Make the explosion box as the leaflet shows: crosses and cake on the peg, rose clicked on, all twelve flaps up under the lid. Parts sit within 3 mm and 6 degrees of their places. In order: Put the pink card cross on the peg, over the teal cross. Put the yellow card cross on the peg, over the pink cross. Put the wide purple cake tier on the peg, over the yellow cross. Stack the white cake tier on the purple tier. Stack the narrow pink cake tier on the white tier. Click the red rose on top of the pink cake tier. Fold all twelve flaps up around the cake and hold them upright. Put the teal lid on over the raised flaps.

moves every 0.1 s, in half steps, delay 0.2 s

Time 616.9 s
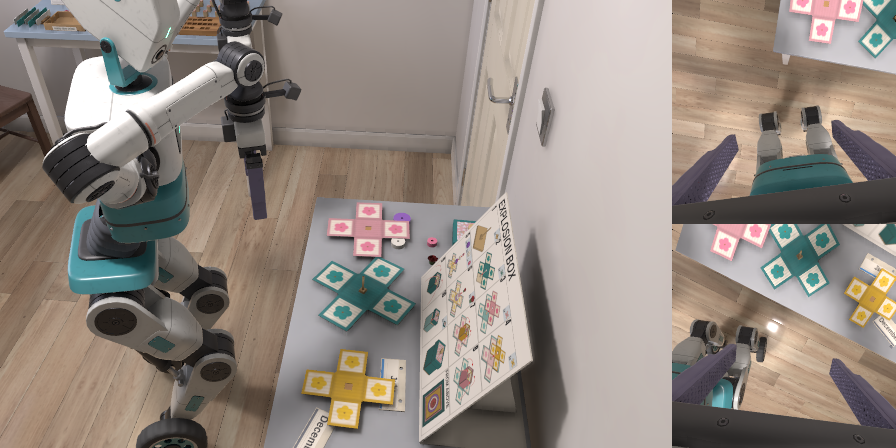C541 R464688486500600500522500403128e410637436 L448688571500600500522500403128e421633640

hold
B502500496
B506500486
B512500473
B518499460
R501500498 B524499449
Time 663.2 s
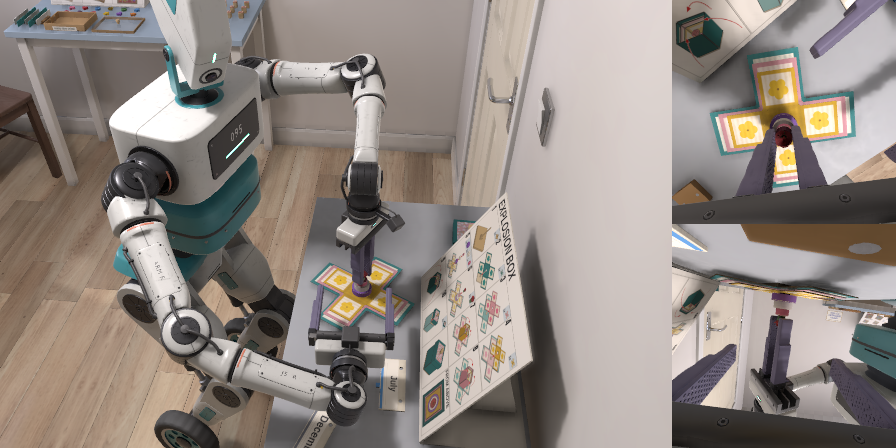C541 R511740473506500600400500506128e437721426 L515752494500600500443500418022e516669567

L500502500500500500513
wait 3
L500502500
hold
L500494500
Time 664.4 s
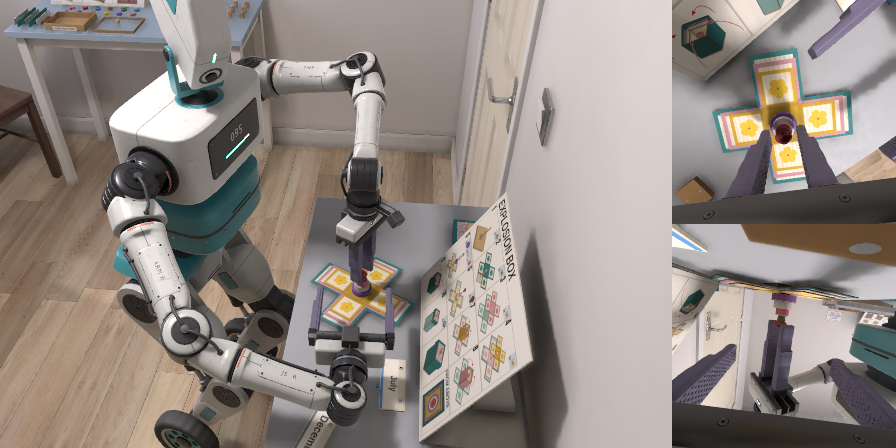C541 R511740473506500600400500506128e437721426 L515748494500600500443500418035e515667568

L500498500
L498500499500500500465
hold
L500500500
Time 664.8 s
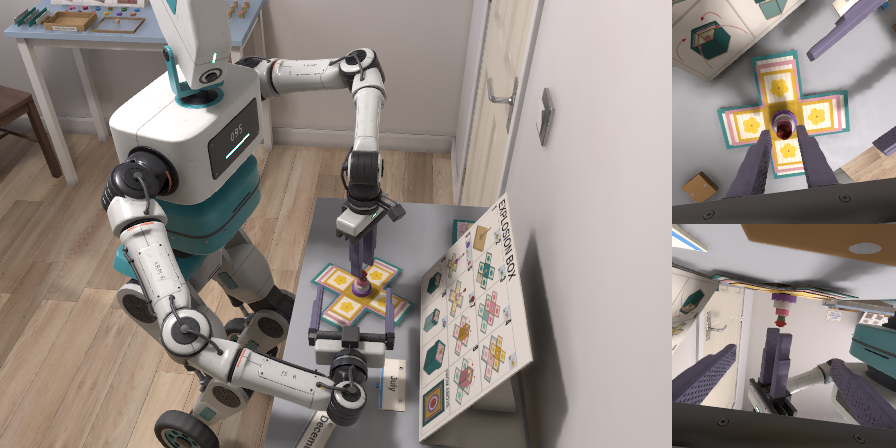C541 R511740473506500600400500506128e437721426 L515745494500600500443500418035e515666568

hold
hold
hold
L500502500
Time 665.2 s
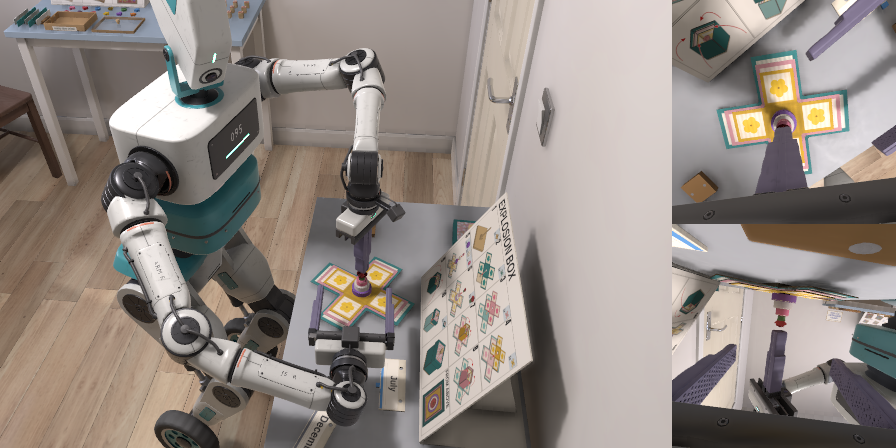C541 R511740473506500600400500506128e437721426 L515745494500600500443500418000e515666568

L500508500
L500516500
L500518500
L500518500
L500526500
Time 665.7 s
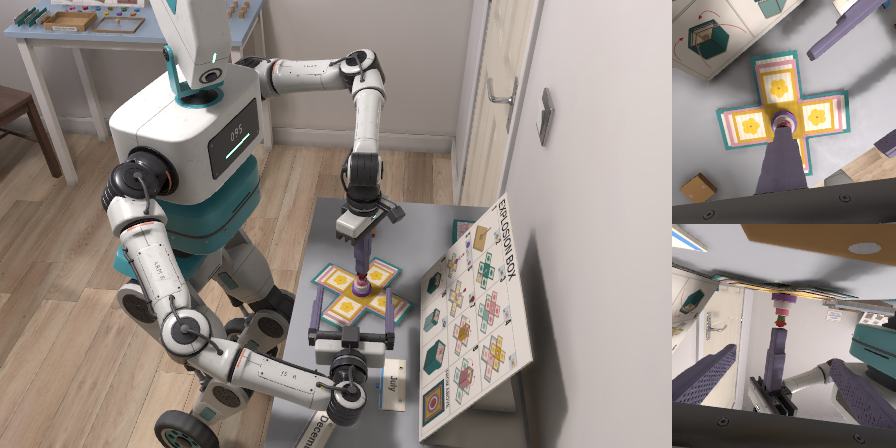C541 R511740473506500600400500506128e437721426 L515747494500600500443500418000e515667568

L500532500
hold
hold
L500522500
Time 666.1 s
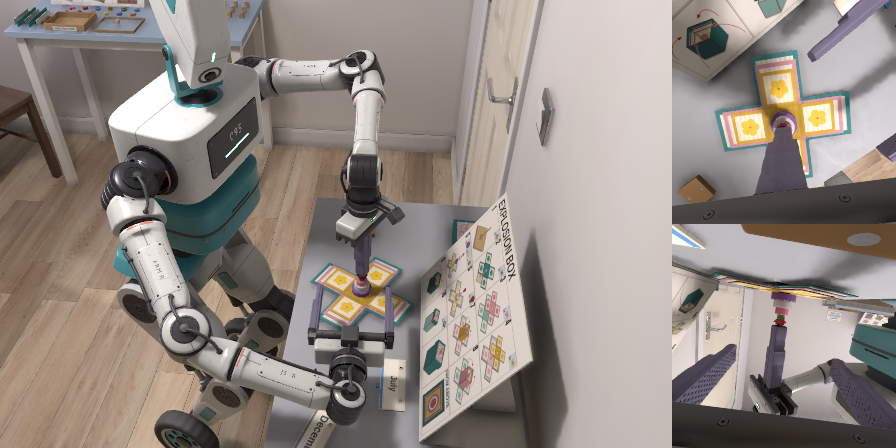C541 R511740473506500600400500506128e437720426 L515748493501600499443499418000e515668568

L500512500
L500504500
L500496500502500501538
L500494500
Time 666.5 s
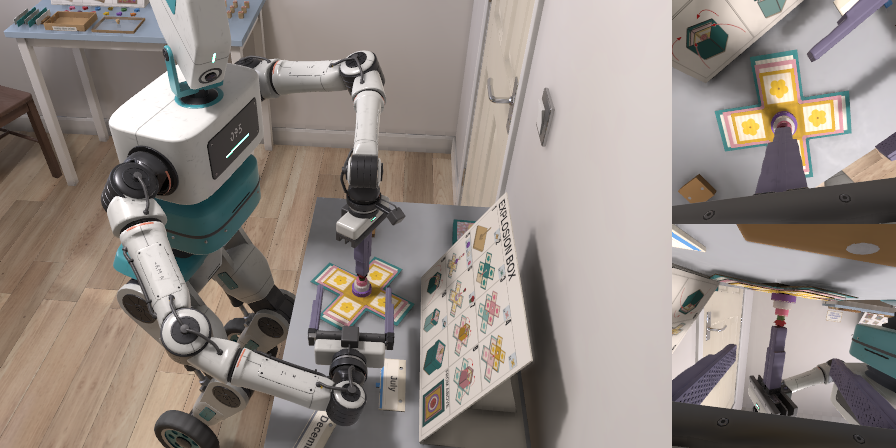C541 R511740473506500600400500506128e437721426 L515747493500600500443500418000e515668568

hold
hold
hold
hold
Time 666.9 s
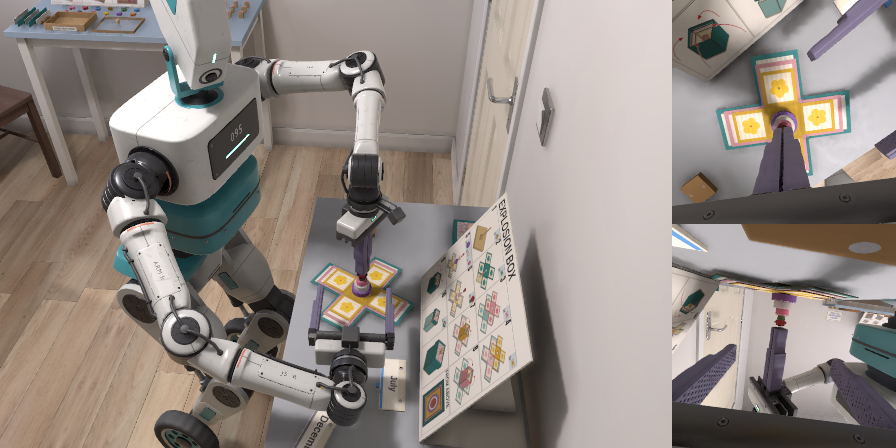C541 R511740473506500600400500506128e437721426 L515747494500600500443500418023e515667568

L500504500
L500520500
L500538500e502510496
L500542500
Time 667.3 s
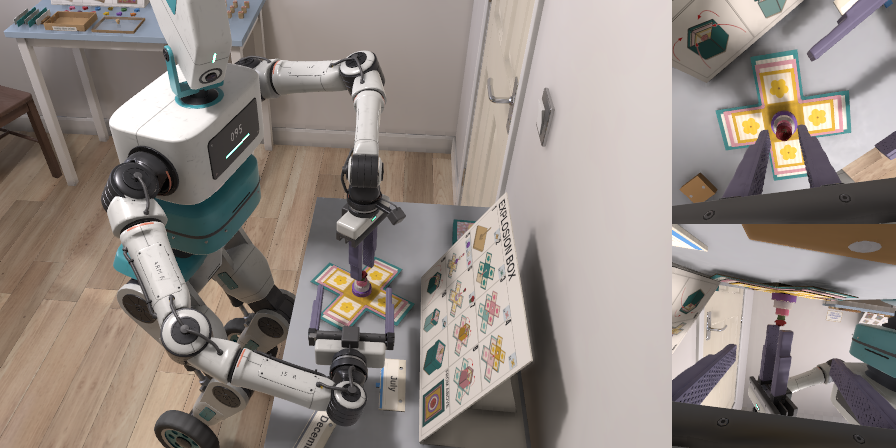C541 R511740473506500600400500506128e437721426 L515748493500600500443500418038e515668567

L500536500
L500522500
hold
hold
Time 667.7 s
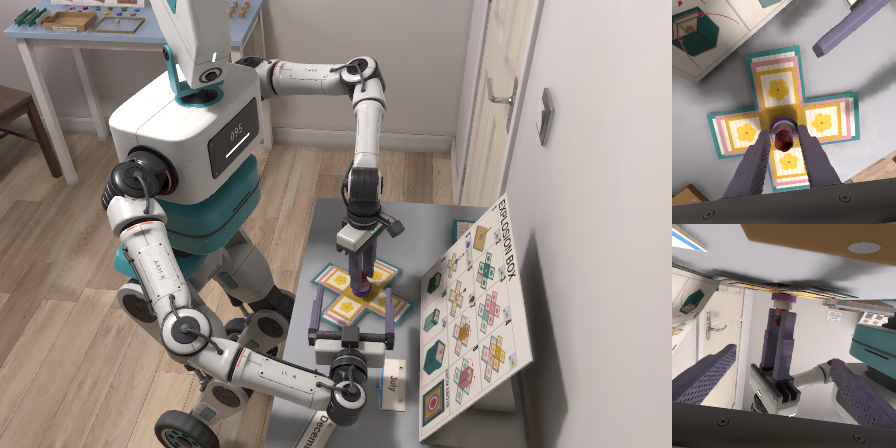C541 R511740473506500600400500506128e437720426 L515756493500600500443500418038e516671566

L500500500498500499479
hold
hold
hold
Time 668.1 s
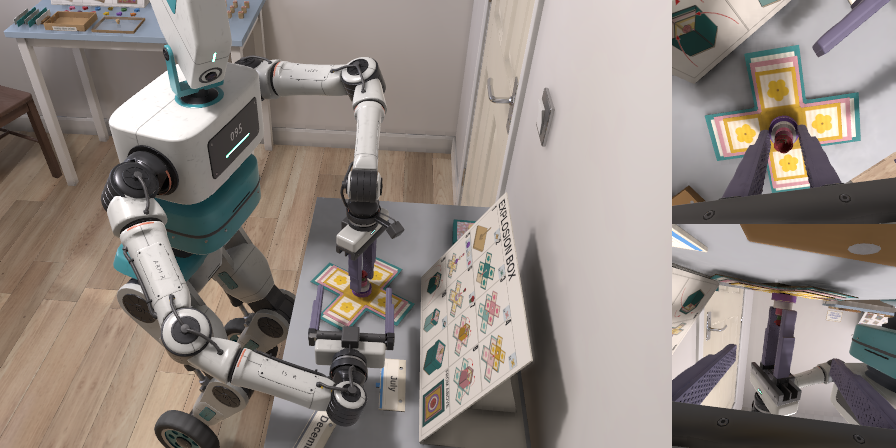C541 R511740473506500600400500506128e437720426 L515756493500600500443500418038e516671567

hold
hold
L500498500
L500486500502500501490
L500468500
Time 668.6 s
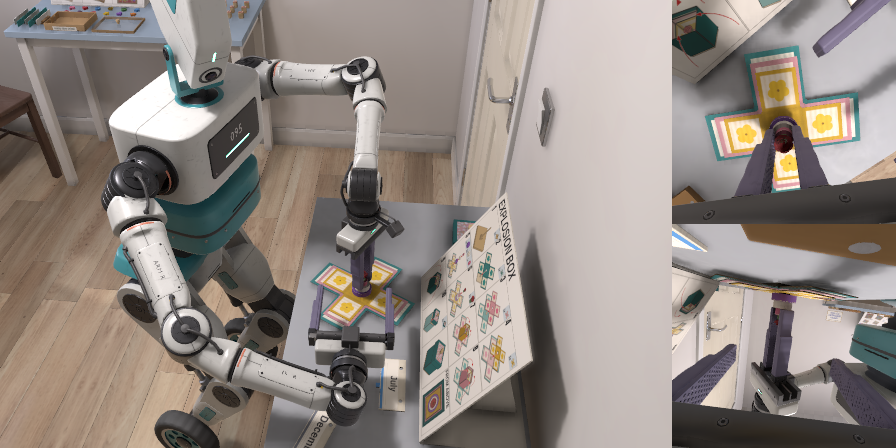C541 R511740473506500600400500506128e437720426 L515756493500600500443500418023e516671567

L499448502500502500500
L499436508500504500500
L495454522500516500500
L491478535500528500500
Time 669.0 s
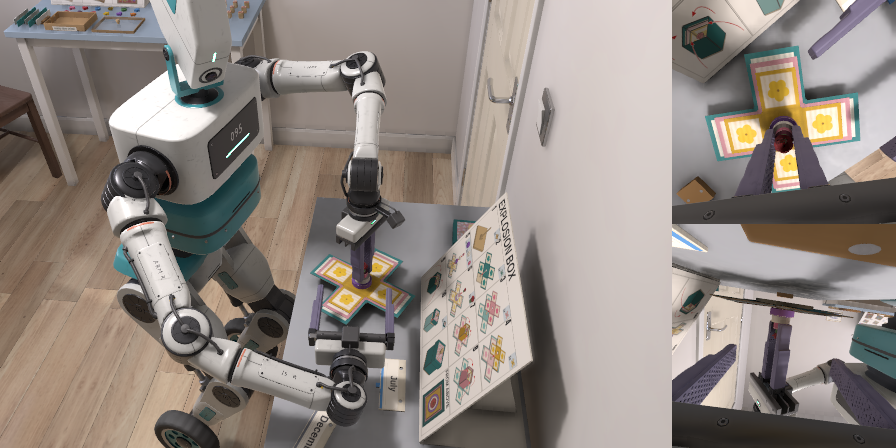C541 R511740473506500600400500506128e437720426 L515746494500600500442500419023e515666568

L490482537500532500500
L492468534500528500500
L494444519502516501500
L498424506
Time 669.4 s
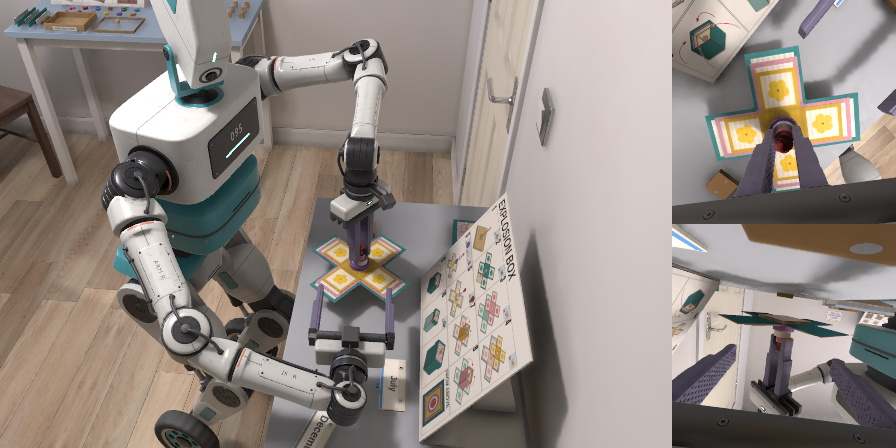C541 R511740473506500600400500506128e437720426 L513740502500600499426500433023e517663577

L498426499e485464500
R500500504 L500442500e487470501
R500500524 L500468500
R503500549e489502495 L500490500
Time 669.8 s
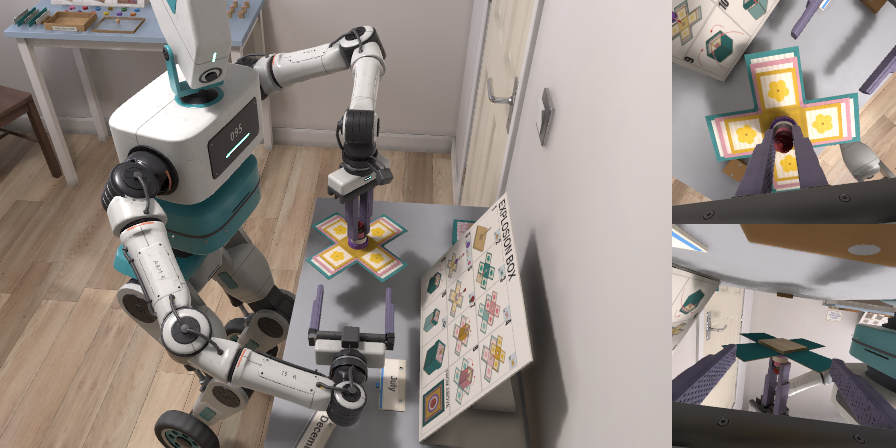C541 R511740473506500600400500506128e437720426 L513725502500600500425500434023e515656577

R505500579e488506497
R506500598e490512502
R504502606e497516507
R505500605 L500500500
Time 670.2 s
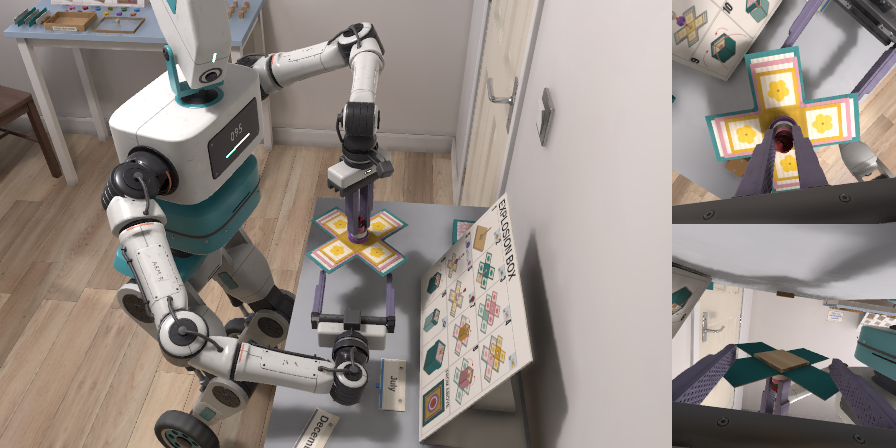C541 R512740489506500600400500506128e435722426 L513724502500600500425500434023e514655577

R504500587
R503500564
R503500534
hold
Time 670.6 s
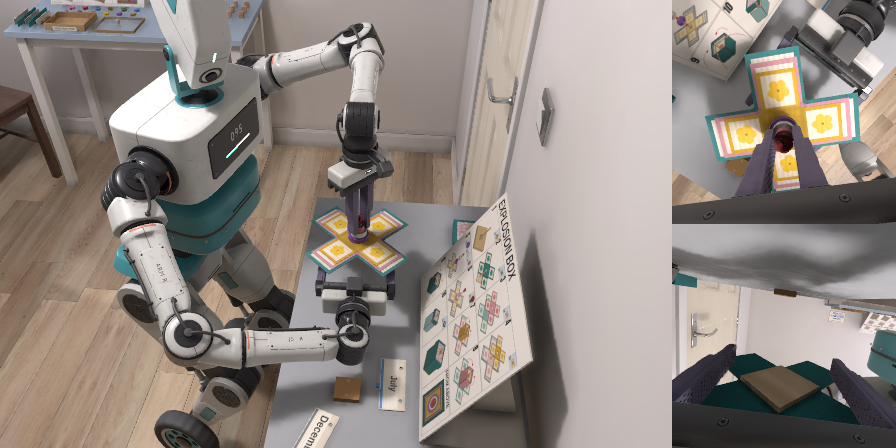C541 R513740508506500600400500506128e437725428 L513724502500600500425500434023e514655577

R500500500
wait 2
L500508500496500498500
L499516502494500499500
L501528503
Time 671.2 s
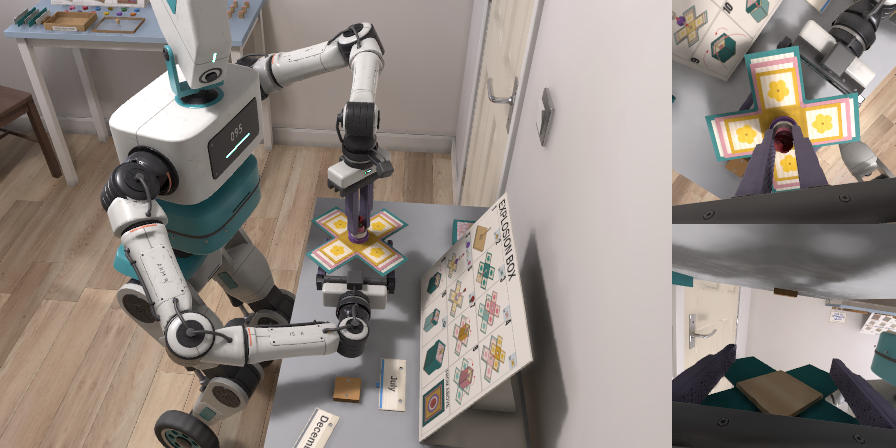C541 R513740509506500600400500506128e437726428 L513724502500600500425500434023e515656578

L502536501
L500540500
R500500500 L500538500
R500496500 L499542502
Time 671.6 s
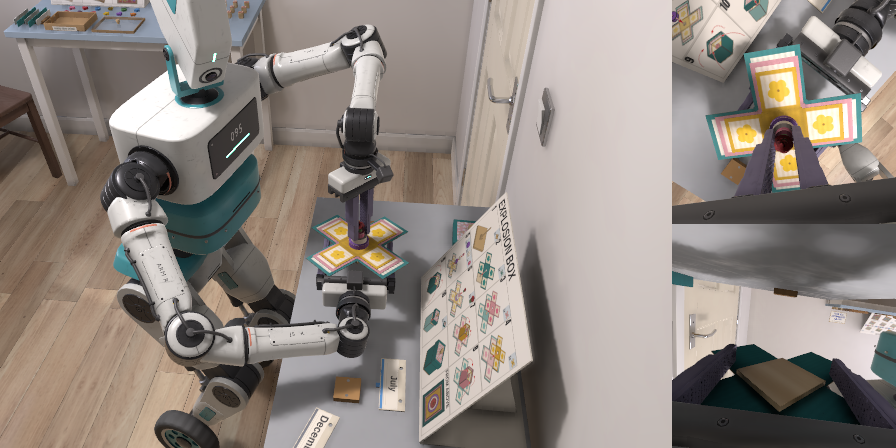C541 R513740509506500600400500506128e437726428 L513730502500600497425498434023e516659579

R499496502498500499495 L499550502
R501502503490500498500 L500562504
R502508501484500497490 L500572504e507524494
R502512501479498498500 L500578504
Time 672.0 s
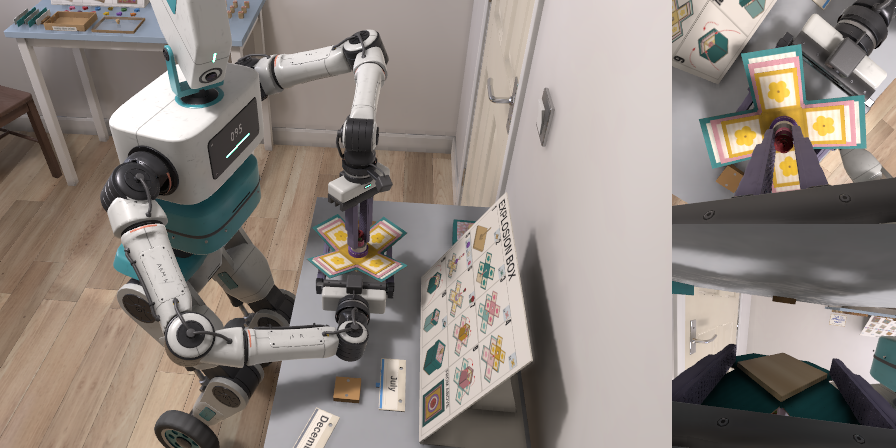C541 R513745509507504600400498507128e437725428 L513735502500600497425498434023e517662579

R501516498477498499490 L500578504
R500514500477500497500 L500578504
R499512502482500497490 L500574504
R501506503489498495500 L501564503
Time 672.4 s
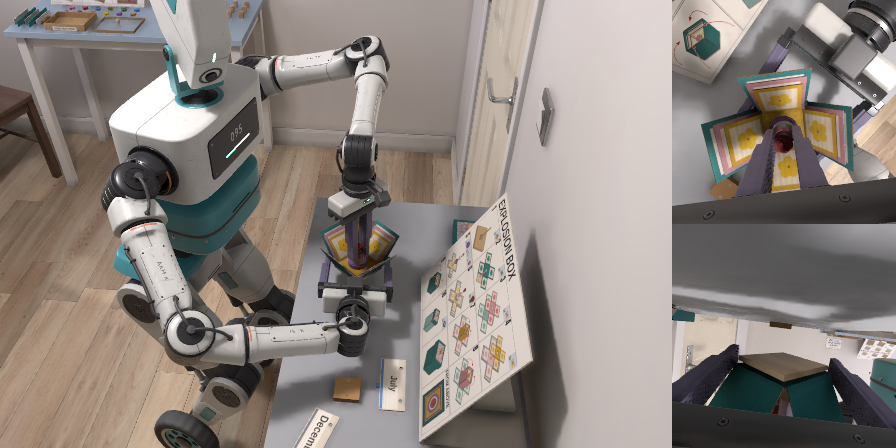C541 R513754508506523597400498507120e437722426 L513746502501600497425498434023e518666578

R502508501494498498490 L501546503
R501512498496500498495
R500510500
L500510500
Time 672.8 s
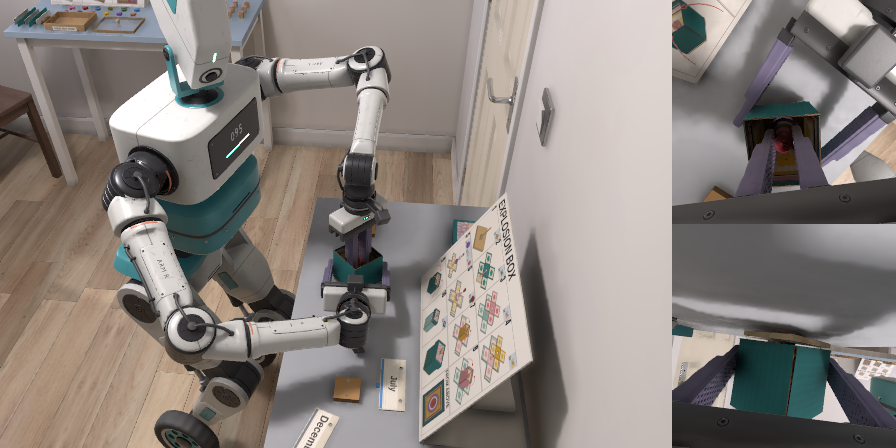C541 R513757508505531595400500506110e438721426 L513755502500600497425498434023e519670577

hold
hold
R498502499500500500497
hold
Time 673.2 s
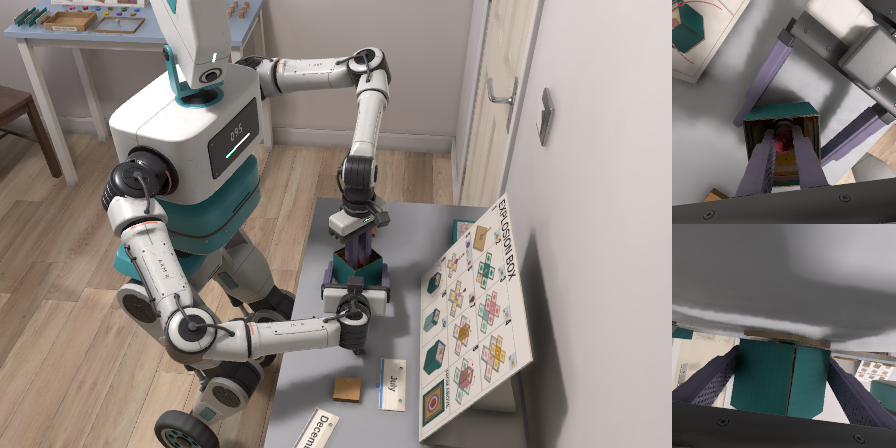C541 R513758508506531595400500506110e438721427 L513756502500600498425499434023e519670577

hold
L502504501500500500510
L502504501500500500507
hold
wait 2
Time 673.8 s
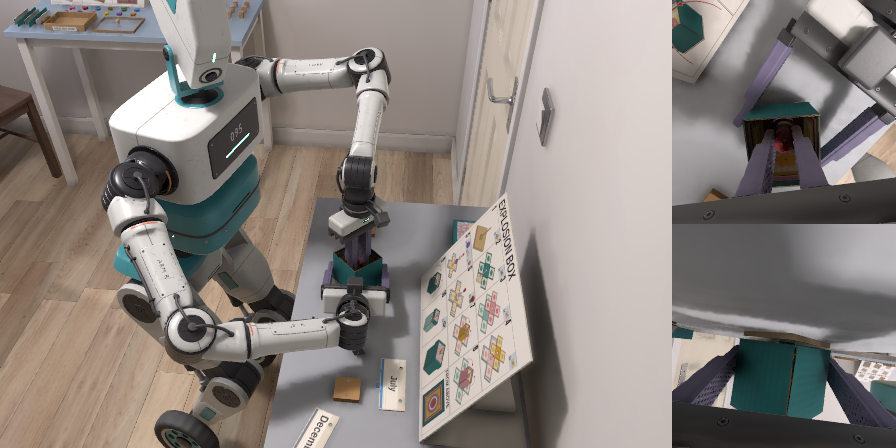C541 R513758508506531595400501506110e438721427 L513756502500600497425499434023e519670577

hold
L502490501
R501504498 L502466501
L500436500
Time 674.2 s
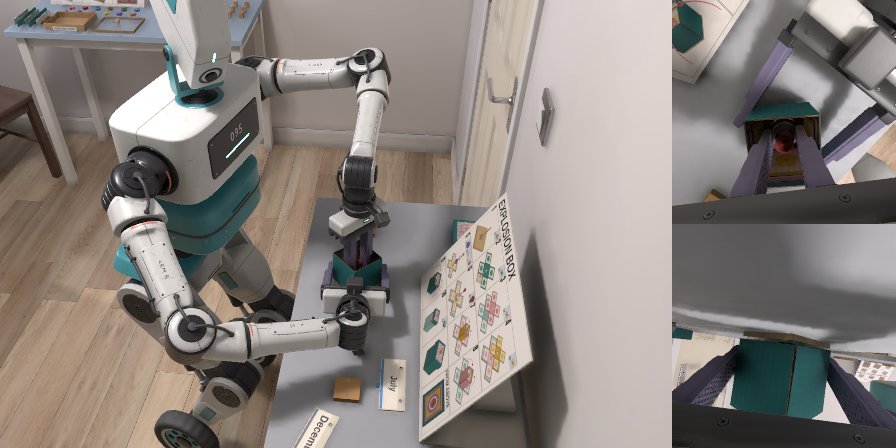C541 R513758508506531595400500506110e438721427 L513756502500600497425498434030e519670577

L500410500
L519414511499498497512
L552444527497494497500e499470539
L580476543496492494500
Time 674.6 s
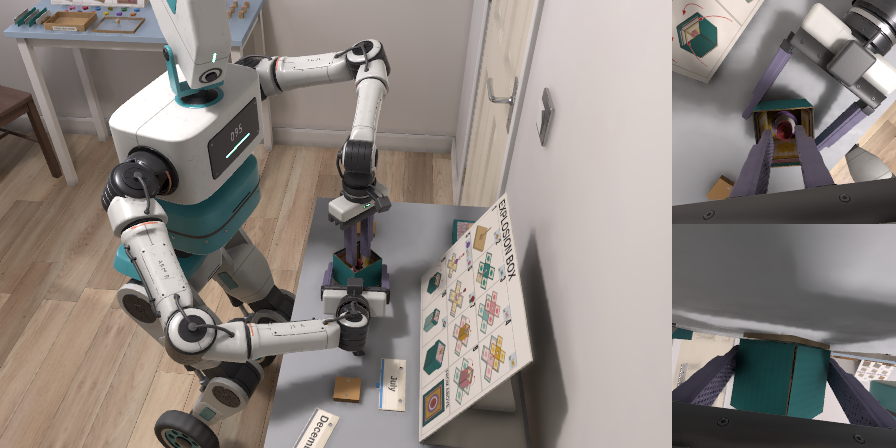C541 R513758508506530595400500506110e438721427 L514741503501600497425499434030e518662580

L592494548494490493500
L598498551494488493500
L599500553495488491500
L599500553495488491500
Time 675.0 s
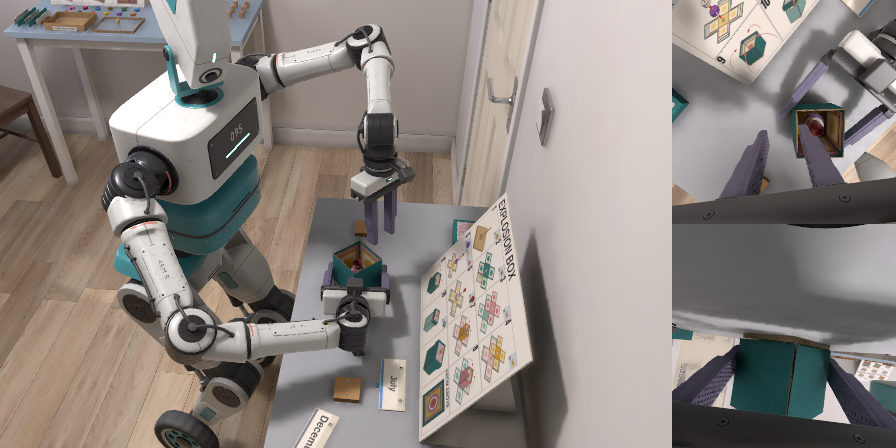C541 R513758508506531595400500506111e438721427 L531736512505600493429499429042e520662592

L598500551495488491500
L598500551495488491500
L597500553495488491500e502508531
L597500553495486491500e500506526
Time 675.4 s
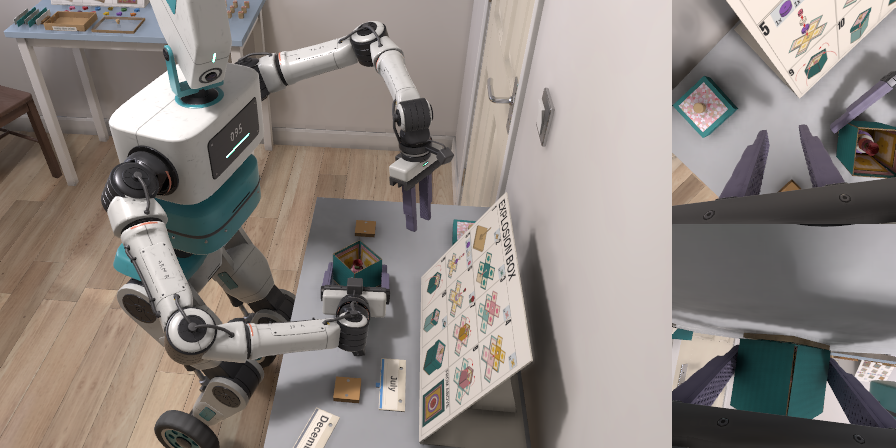C541 R513758508506531595400500506110e438721427 L553735523512599490436500423042e521665602

L598498551493486491500
L591510548495488491500
L581530544497490492500
L559546530498494495500
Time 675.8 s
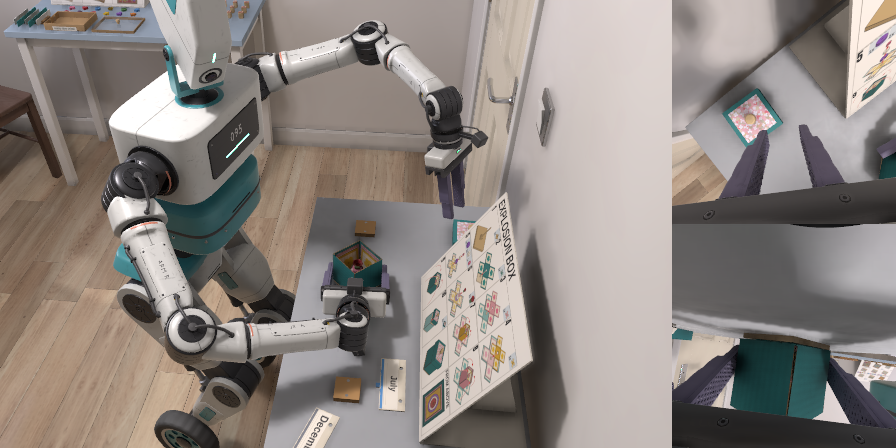C541 R513758508506531595400500506110e438721427 L574735534519597487444500417042e522668607

L530554515
L509542504
L502520501
hold
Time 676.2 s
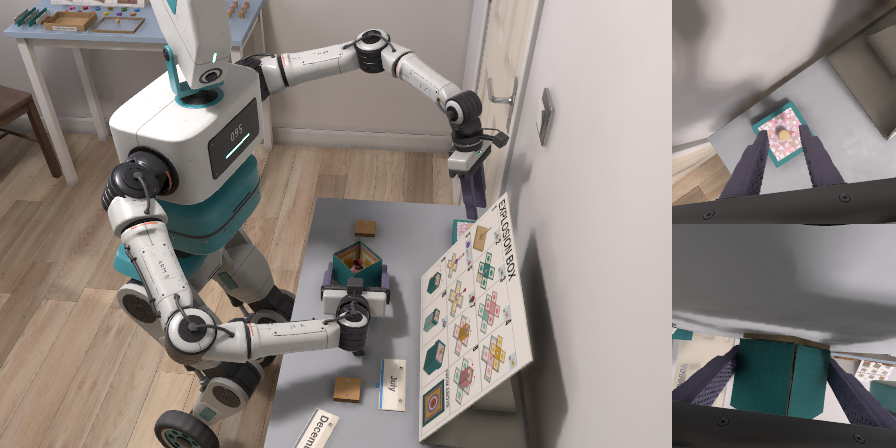C541 R513758508506531595400500506110e438721427 L584745539521597487447500415042e523674607

hold
L501514498
L503528499
L503538499
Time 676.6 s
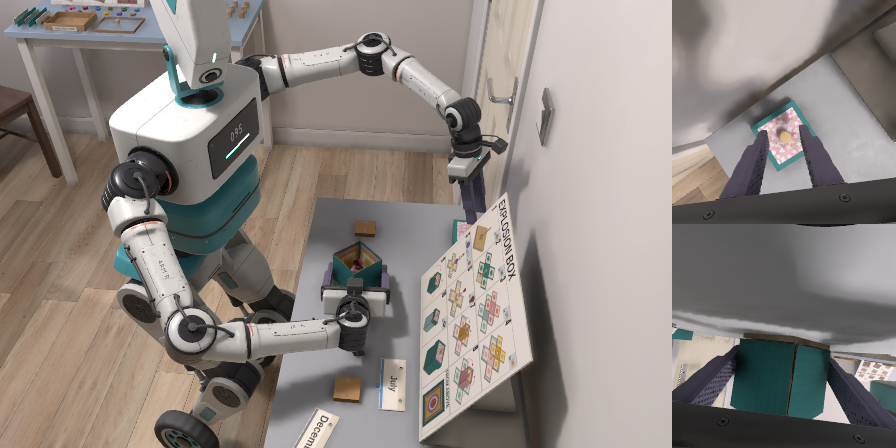C541 R513758508506531595400500506110e438721427 L584747539522597487447500415042e523674607

L500538500
L500534500
L500524500
L500514500
